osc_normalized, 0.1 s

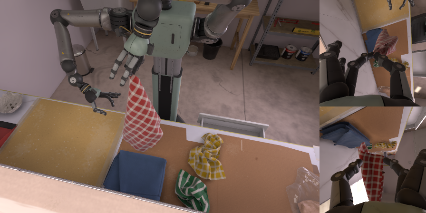R 425 -248 1075, 28 79 -54, -94 34 1, 49, tips 0 -34 145, 23 103 129, 0 33 146, -23 103 129. L 518 -39 1474, 27 -26 -93, -88 32 -35, 0, tips 0 11 143, 23 -78 145, 0 -2 146, -23 -78 145. Base. Camera 1030 170 1979, -60 -12 -79, -20 98 1

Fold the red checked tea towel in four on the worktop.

[-0.013, 0.043, 0.028, -0.012, 0.002, -0.055, 0.22, 0.000, 0.000, 0.000, 0.000, 0.000, 0.000, 0.000, 0.000, 0.000, 0.000, 0.000, 0.000, 0.038, -0.002, 0.011, 0.059, -0.028, 0.017, 1.00, 0.000, 0.000, 0.000, 0.000, 0.000, 0.000, 0.000, 0.000, 0.000, 0.000, 0.000, 0.000, 0.000, 0.000, 0.000]
